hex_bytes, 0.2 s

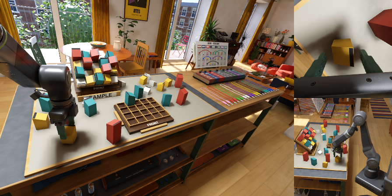R -260 440 422, 0 100 0, -7 0 100, 72. Base. Camera 515, 7 51 85, 99 -14 0

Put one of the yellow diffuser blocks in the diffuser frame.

8068058F6800800800595800800800
